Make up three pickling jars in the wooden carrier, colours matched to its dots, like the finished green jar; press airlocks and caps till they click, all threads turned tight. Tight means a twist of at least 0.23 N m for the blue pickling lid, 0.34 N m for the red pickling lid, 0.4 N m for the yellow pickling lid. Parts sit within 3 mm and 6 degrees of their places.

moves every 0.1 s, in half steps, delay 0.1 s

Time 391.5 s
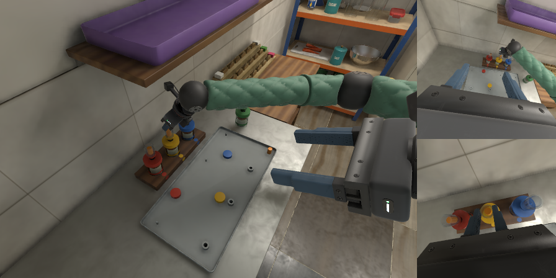C547 R463641398450581531554501584026e617601396 L529564302428547550556499583075e497491183

hold
hold
hold
hold
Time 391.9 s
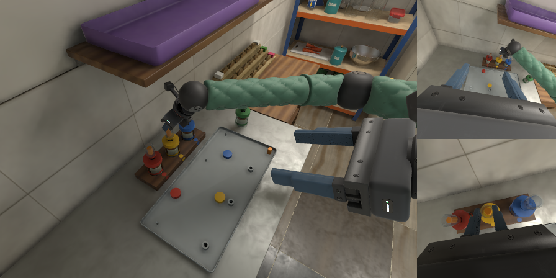C547 R463641398450581531554501584026e617601396 L529564302428547550556499583075e497491183

hold
hold
R505488498
R512478498
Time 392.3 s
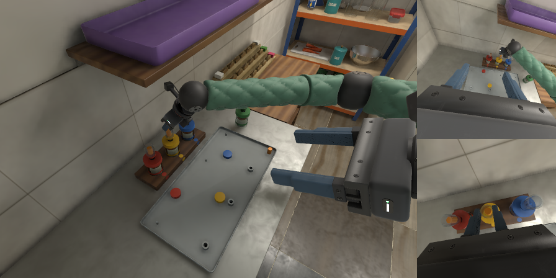C547 R463641398450581531554501584026e617601396 L529564302428547550556499583075e497491183

R535478499500502500500
R563488499500506500500e536498519
R590502502500508500500
R607512502500508500500
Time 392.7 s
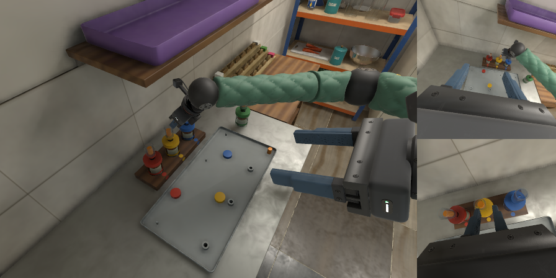C547 R473638399451581533556501583026e623600399 L529564302428547550557499582075e497491183

R616522501500508500500
R614522500500508500500e590514523
R610526501501508498500e585508519
R611530502501508498500e586506517
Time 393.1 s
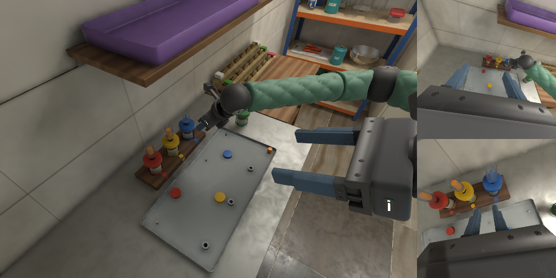C547 R497642399453581535561501580026e644603406 L529564302427547550557499583075e497491183

R612532500500508500500e589506514
R610532499500508500500
R610530501501508498500
R610534501499508497500
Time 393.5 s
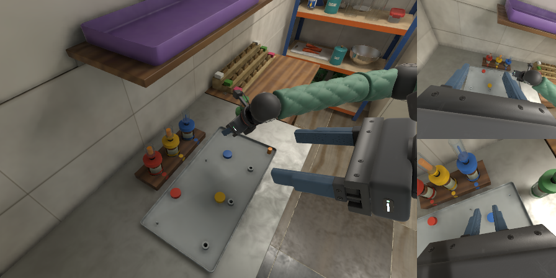C547 R521650400455581539565500576026e665603410 L529564302428547550557499582075e497492182

R606536499500508500500
R608540500500510500500e586490500
R608540500500508500500
R603540500500508500497
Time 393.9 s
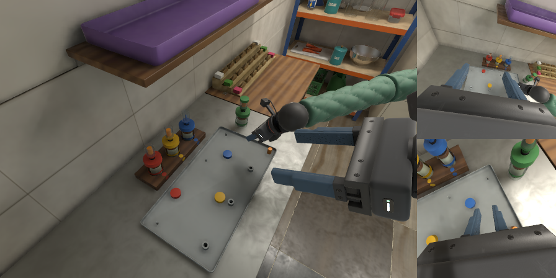C547 R544658401458581541570500571026e686601410 L529564302428547550557499582075e497492182

R595546499501508498500
R578544499501506498500
R552538499
R524528499
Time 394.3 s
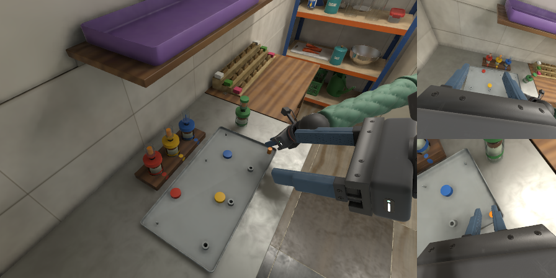C547 R563668401460581544573500568023e703598409 L529564302428547550556499583075e496492182

R508514497
hold
hold
hold
hold
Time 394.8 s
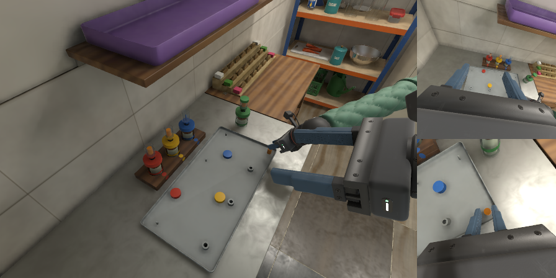C547 R565671402460581543573500568023e706599408 L529564302428547550556499583075e496492182

hold
hold
R499496497
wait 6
R501502496500502500500
R501510496
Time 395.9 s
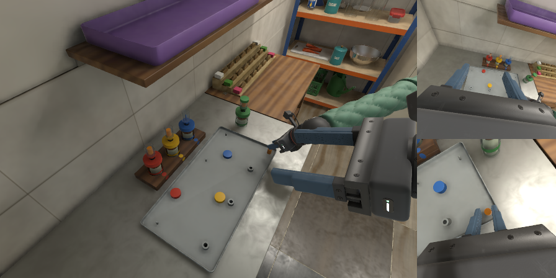C547 R564671402460581543573500568023e705599408 L529564302428547550556499583075e496492182

R501522498
R501528498e489510500
R501524498
R501514498499500502500
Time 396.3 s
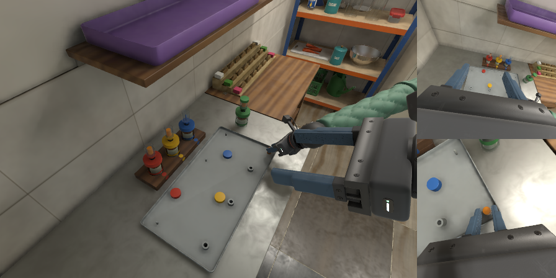C547 R564677402461581544574500567023e705600408 L529564302428547550556499583075e496492182

R501506496
R501498498500500500500
hold
R501496498500500500492
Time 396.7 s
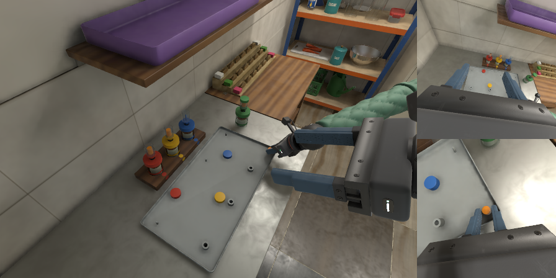C547 R564679401460581543574500567023e704601408 L529564302428547550556499583075e496492182

hold
hold
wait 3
R499486497
R494472498
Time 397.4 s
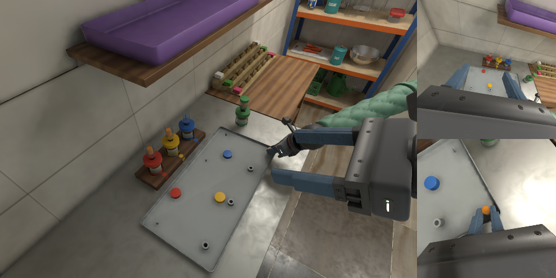C547 R564679402460581543574501567017e704601408 L529564302428547550556499583075e496492182

R475456503500498500500
R451448508500494500500
R428442512500492500500
R416438516500492500500
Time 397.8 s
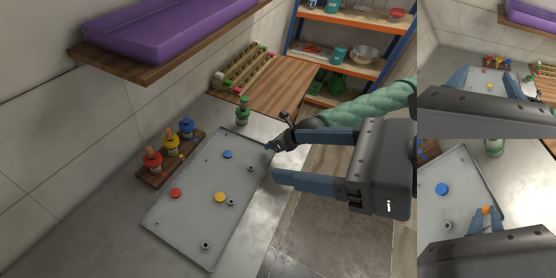C547 R559671403459581542573501569017e701600409 L529564302427547550556499583075e496492182

R409440517500494500500e419506508
R409444517500494500500e417504508
R406444518502492501500e414506504
R411448518502492501500e415502503
